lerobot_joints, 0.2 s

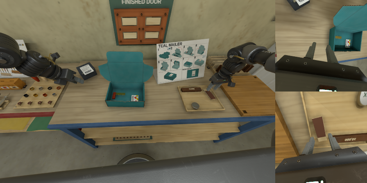R joints 95 53 -120 61 -68 15 94, 543 -582 64, 0 0 -100, -9 100 0, 47. L joints 112 54 -113 117 -54 -4 -41, 553 287 210, 39 -28 -88, -27 -95 18, 35. Torso joints 754. Base. Camera 125 -7 623, 62 -6 -78, -9 -100 0
{"right_j1.pos": 94.7, "right_j2.pos": 53.3, "right_j3.pos": -120.1, "right_j4.pos": 60.7, "right_j5.pos": -67.9, "right_j6.pos": 15.3, "right_j7.pos": 94.3, "right_grip.pos": 42, "left_j1.pos": 111.9, "left_j2.pos": 54.1, "left_j3.pos": -113.4, "left_j4.pos": 116.6, "left_j5.pos": -53.7, "left_j6.pos": -3.8, "left_j7.pos": -41.4, "left_grip.pos": 32, "t1.pos": 753.9, "forward.pos": 0.0, "left.pos": 0.0, "turn_left.pos": 0.0}

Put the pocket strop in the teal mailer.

{"right_j1.pos": 91.4, "right_j2.pos": 54.2, "right_j3.pos": -119.3, "right_j4.pos": 61.6, "right_j5.pos": -65.2, "right_j6.pos": 13.9, "right_j7.pos": 95.0, "right_grip.pos": 42, "left_j1.pos": 111.9, "left_j2.pos": 54.1, "left_j3.pos": -113.4, "left_j4.pos": 116.6, "left_j5.pos": -53.7, "left_j6.pos": -3.8, "left_j7.pos": -41.4, "left_grip.pos": 32, "t1.pos": 753.9, "forward.pos": 0.0, "left.pos": 0.0, "turn_left.pos": 0.0}
